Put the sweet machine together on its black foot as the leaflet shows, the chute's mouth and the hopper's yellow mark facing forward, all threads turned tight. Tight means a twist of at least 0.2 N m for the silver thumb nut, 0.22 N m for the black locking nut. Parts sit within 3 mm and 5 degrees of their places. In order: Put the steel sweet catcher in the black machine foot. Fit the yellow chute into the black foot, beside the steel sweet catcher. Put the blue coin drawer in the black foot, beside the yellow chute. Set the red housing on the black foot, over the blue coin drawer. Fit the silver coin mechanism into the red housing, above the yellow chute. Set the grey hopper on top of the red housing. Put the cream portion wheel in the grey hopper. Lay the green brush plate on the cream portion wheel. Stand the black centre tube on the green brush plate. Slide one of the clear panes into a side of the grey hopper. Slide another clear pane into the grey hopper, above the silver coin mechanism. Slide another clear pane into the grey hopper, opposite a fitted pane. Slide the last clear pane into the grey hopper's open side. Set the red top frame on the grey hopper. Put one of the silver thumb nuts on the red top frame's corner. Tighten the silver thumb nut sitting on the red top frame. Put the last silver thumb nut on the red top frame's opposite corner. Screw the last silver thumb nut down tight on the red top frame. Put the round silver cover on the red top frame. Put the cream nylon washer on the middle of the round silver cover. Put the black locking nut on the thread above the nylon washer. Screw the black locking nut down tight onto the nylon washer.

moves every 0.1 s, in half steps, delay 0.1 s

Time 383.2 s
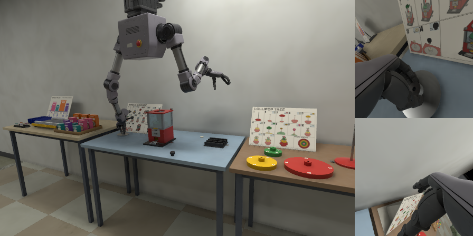C511 R585523670534592481593470519096t515488623i526605624m505606625r484606622l460602603e517516602 L367625725500600500555500416029t515478625i522436626m505432625r489460566l473462559e371512658

L501502496t502478494i499509496m500511496
L501496496500498500500t501480495m500509497r500500497
L501470494500494500500t501483495i499510497r500500497l500500498
L504438488500488500500t501486497i499508498l500500498
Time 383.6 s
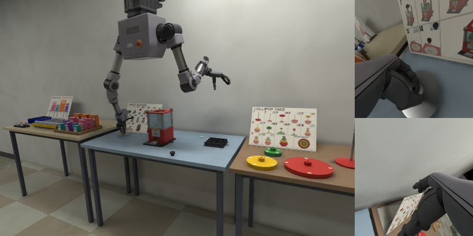C511 R585523670534592481593470519096t515488623i526605624m505606625r484606622l460602603e517516602 L367625725500600500556500417024t515475624i522437625m505434625r489460563l473462557e370512656

L510410473500478500500t501487497i499507499m500508498r500500497l500500498
L515392460500468500500t502485496i499508498m500509497r500499497l500500498
L517384452500464500500t502482495i499509497m500510497l500499498
L516380454500462500500t502480495i499510497m500511496r500499497l500499498
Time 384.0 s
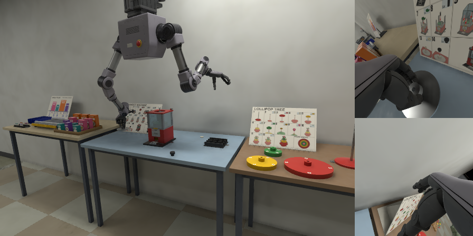C511 R585523670534592481593470519096t515488623i526605624m505606625r484606622l460602603e517516602 L369605718500600500570500429024t514475624i522437625m505434625r489460559l473462554e362504640

L516382454500462500500r500499498l500499498
L518382454500460500500
L516384454498462502500r500499499l500499499
L516382454498462502500
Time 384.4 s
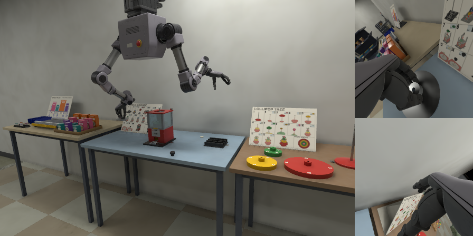C511 R585523670534592481593470519096t515488623i526605624m505606625r484606622l460602603e517516602 L373580708501600501587500451024t514475624i522437625m505434625r488458557l473461552e359497629

L514388455500462500500
L513398461500466500500
L512414467500472502500
L509438477500480502500
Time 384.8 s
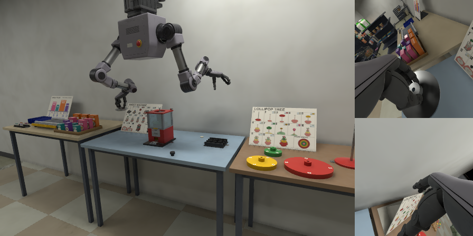C511 R585523670534592481593470519096t515488623i526605624m505606625r484606622l460602603e517516602 L376555699500600500597500476024t514475624i522437625m505434625r488458556l472461551e363494621

L504466488500488500500
hold
hold
L500500500
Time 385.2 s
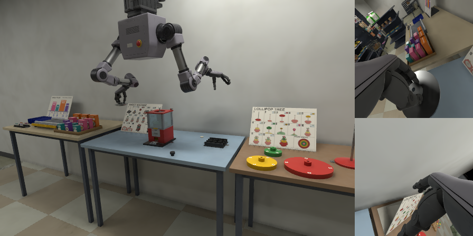C511 R585523670534592481593470519096t515488623i526605624m505606625r484606622l460602603e517516602 L376551697501600500598500481024t514475624i522437625m505434625r488458556l472461551e364494619

B500499500
B501494500
B504486500
B508475500
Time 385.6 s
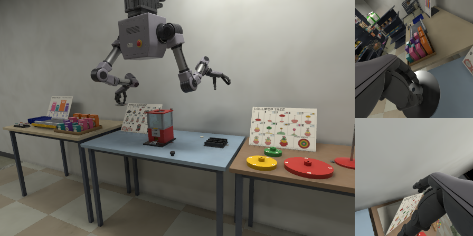C511 R588523669534592481593470519096t515488623i526605624m505606625r484606622l460602603e520516601 L380551696500600500598500481024t514475624i522437625m505434625r488458556l472461551e367494618

B511465500
B513455500
B515447499
B517442499
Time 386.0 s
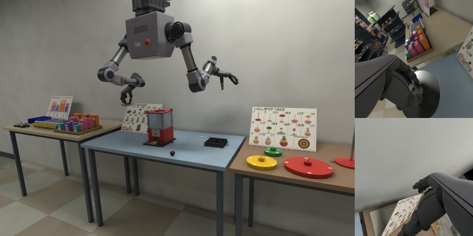C511 R608523662534592481593470519096t515488623i526605624m505606625r484606622l460602603e537516595 L399551689500600500598500481024t514475624i522437625m505434625r488458556l472461551e384494612

B519438500
B519436500
B519434500
B519435499
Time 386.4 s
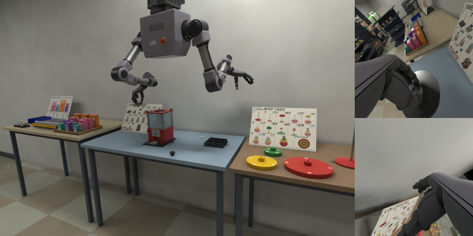C511 R632523653534592481593469519096t515488623i526605624m505606625r484606622l460602603e564516585 L423551680501600500598499481024t514475624i522437625m505434625r488458556l472461551e411494603

B519437499
B517442500
B515448500
B513456500
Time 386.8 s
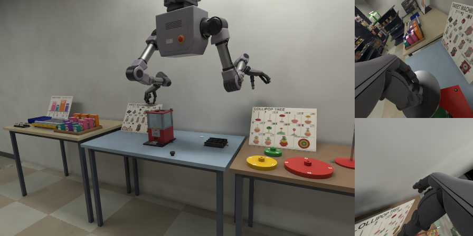C511 R658523644534592481593470519096t515488623i526605624m505606625r484606622l460602603e588516576 L450551671500600500598500481024t514475624i522437625m505434625r488458556l472461551e436494594

L498498502 B511463499
B508473500
B505484500
hold
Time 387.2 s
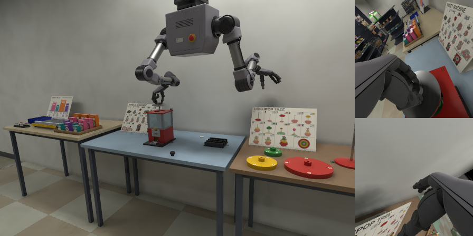C511 R669523640534592481593470519096t515488623i526605624m505606625r484606622l460602603e601516572 L461551667500600500598500481024t514475624i522437625m505435625r488458556l472461551e448495590

hold
hold
hold
hold
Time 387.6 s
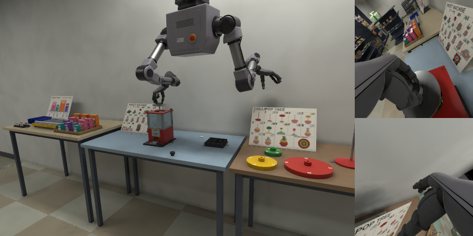C511 R668523640534592481593470519096t515488623i526605624m505606625r484606622l460602603e600516572 L460551668500600500598500481024t514475624i522437625m505434625r488458556l472461551e448495590

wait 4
L500502500
L502506502498500502500
L504508503496502503500
L504508503496502503500
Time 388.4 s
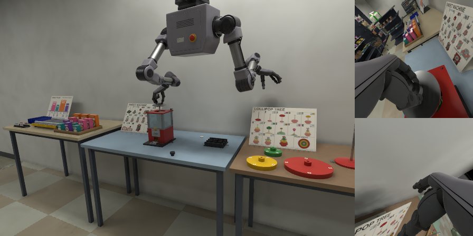C511 R668523640534592481593470519096t515488623i526605624m505606625r484606622l460602603e600516572 L461552668499600499598501480024t514475624i522437625m505434625r488458556l472461551e449496591

L502508500
L500510500
L500510500
L500498500
